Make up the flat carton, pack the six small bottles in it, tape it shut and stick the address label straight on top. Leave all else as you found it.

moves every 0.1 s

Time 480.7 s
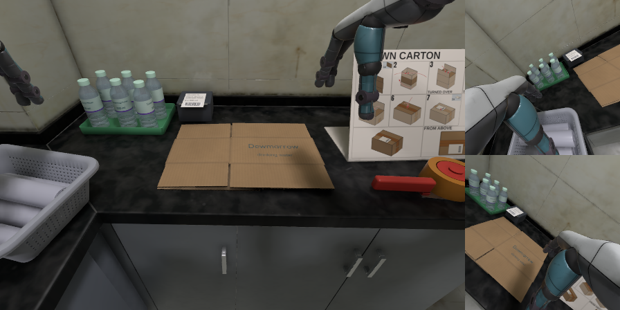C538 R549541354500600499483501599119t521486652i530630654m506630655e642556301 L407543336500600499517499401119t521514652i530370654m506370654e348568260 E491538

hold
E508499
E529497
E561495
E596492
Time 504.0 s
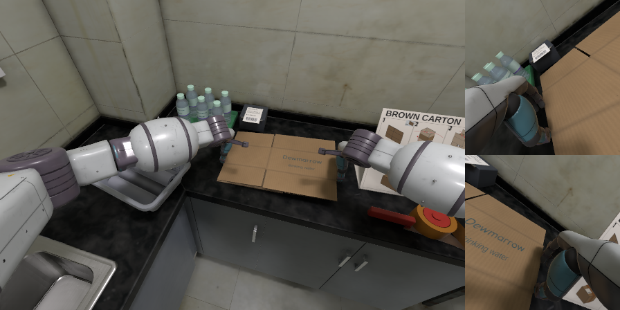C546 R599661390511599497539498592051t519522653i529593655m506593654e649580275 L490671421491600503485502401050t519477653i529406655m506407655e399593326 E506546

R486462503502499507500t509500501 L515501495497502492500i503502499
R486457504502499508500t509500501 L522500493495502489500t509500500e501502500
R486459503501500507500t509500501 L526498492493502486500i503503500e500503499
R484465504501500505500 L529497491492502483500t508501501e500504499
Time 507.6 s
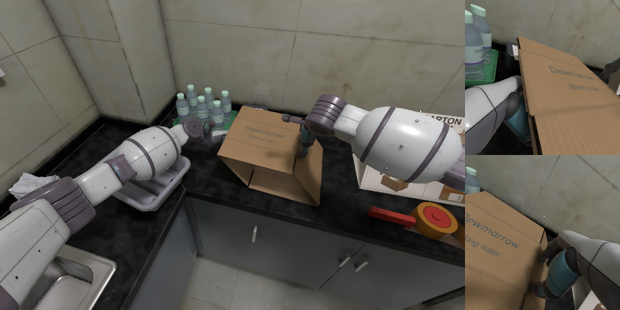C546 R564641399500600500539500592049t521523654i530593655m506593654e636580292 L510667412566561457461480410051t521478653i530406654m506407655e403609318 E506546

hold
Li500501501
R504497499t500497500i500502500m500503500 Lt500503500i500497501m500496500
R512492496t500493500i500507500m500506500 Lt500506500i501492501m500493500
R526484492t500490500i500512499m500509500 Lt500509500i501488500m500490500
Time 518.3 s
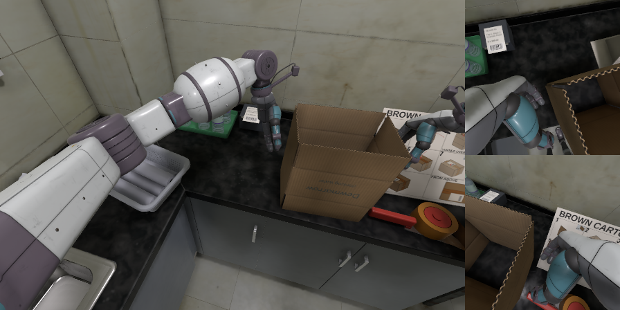C546 R622621368463588471518538591070t521513653i530603655m506603654e665557249 L533627389517564425493425434070t521487653i530397655m506397655e434583339 E506546

R506466482515494496500 L492475490517504495500
R505473485512495497500 L492476490518505495500
R504482491508496499500 L492475492517505496500
R502492498504498500500 L493477493517505496500
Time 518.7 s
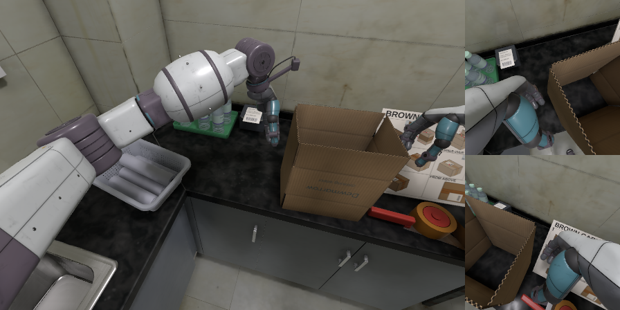C546 R625611365468593483514522597070t521513653i530603655m506603654e668552238 L531617386517580443484445418070t521487653i530397655m506397655e421582339 E506546

L493478493516504496500
L494483493512504497500e477495496
L496487495508503498500e485495497
L498493498504501498500e492497498
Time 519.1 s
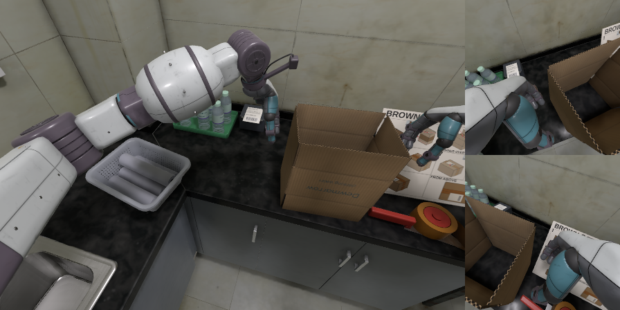C546 R625611365468593483513522597070t521513653i530603655m506603654e669551237 L529612384518587455478459412070t521487653i530397655m506397655e412580337 E506546

L500497499501500499500
hold
hold
hold
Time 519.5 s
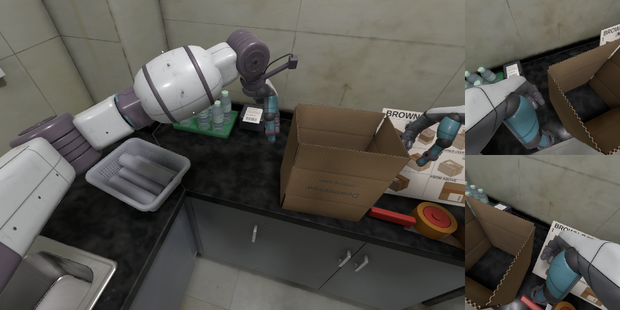C546 R625611365468593483513522597070t521513653i530603655m506603654e668552237 L528611384518588456478460411070t521487653i530397655m506397655e411580336 E506546

L499500500
R499500500 L498500500 B500500499
R498500502 L497500501 B500501497
R496500504500499500500 L496500501500499500500 B500501496
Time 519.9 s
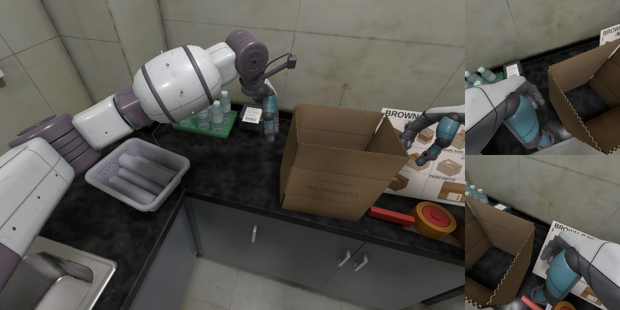C546 R624611365468593483513522597070t521513653i530603655m506603654e668552238 L528611385518588456478460411070t521487653i530397655m506397655e410580336 E506546

R495500505 L494501501 B501501494
R493500505500498500500 L493500501500498500500 B501501493
R493500506 L492500501 B501502492
R492501508500498500500 L491500501500498500500 B501502491
